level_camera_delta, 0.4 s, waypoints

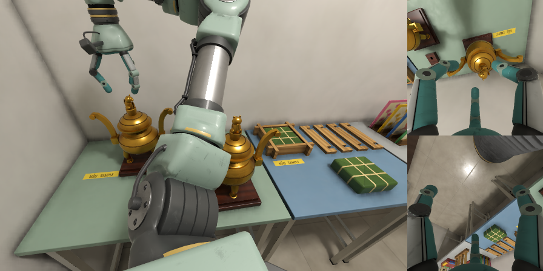R 420 231 0, 0 100 0, -28 0 96, 142, tips 0 -82 147, 71 41 147, -71 41 147. L -227 173 471, 0 100 1, -91 0 -41, 70, tips 0 43 147, 37 -21 147, -37 -21 147. Base. Head 74 37. Camera 518, 0 60 80, 100 0 0

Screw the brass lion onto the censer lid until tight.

R500500501500500500500 L526493456499497499501t500500500i500500500m500500500 B500500500
